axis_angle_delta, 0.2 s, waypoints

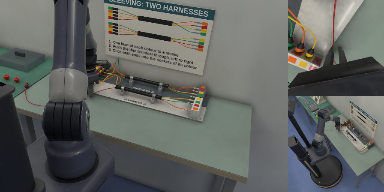R 439 210 17, 0 1 -100, -54 -84 0, 18. Base. Camera -380 -430 691, 76 34 -55, 44 -89 6

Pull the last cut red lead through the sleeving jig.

position: 0.4 0.2 1.5; rotation: -0.77 -0.46 -0.45 0.4; gripper: 1.8
base: 0.0 0.0 0.1
